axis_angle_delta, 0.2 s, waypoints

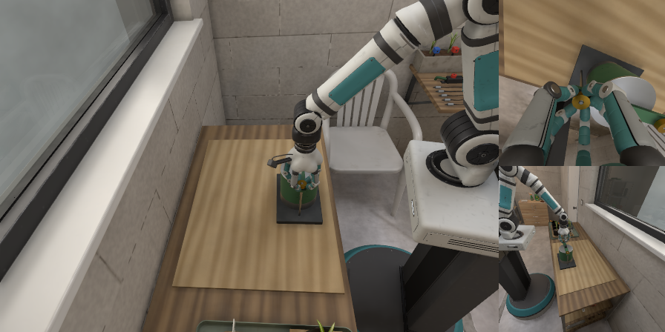R 464 59 197, 0 0 -100, -36 -93 0, 26, tips 0 -22 148, 18 -11 146, 18 10 146, -7 19 147, -22 3 147. Base. Camera 411 694 903, 23 -67 -70, -96 -27 -6

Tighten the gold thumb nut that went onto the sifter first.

position: 0.0 0.0 0.0; rotation: -0.16 -0.24 -0.96 0.4; gripper: 2.6; thumb: 0.0 0.0 -0.1; index: 0.0 0.1 0.0; middle: 0.0 0.1 -0.1; ring: -0.1 -0.1 -0.1; little: 0.2 -0.2 0.0
base: 0.0 0.0 0.0
